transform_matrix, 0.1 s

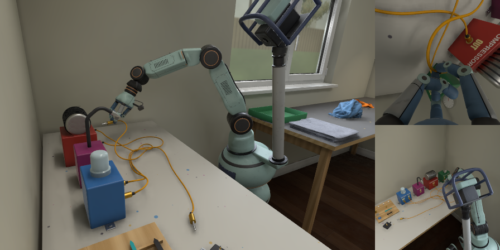R 590 -202 903, 56 10 -82, 81 13 57, 15, tips 0 29 102, 9 -1 141, -10 0 141. Base. Camera 833 855 1243, -50 -81 -32, -86 51 4
matrix: -0.165 0.811 0.561 0.590 0.986 0.134 0.097 -0.202 0.003 0.569 -0.822 0.903; gripper: 0.015; thumb: 0.000 0.029 0.102; index: 0.009 -0.001 0.141; middle: -0.010 0.000 0.141
base: 0.000 0.000 0.000

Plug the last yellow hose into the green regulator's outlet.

matrix: -0.070 0.817 0.573 0.596 0.998 0.059 0.038 -0.255 -0.003 0.574 -0.819 0.903; gripper: 0.020; index: -0.013 -0.002 0.128; middle: 0.012 -0.003 0.128
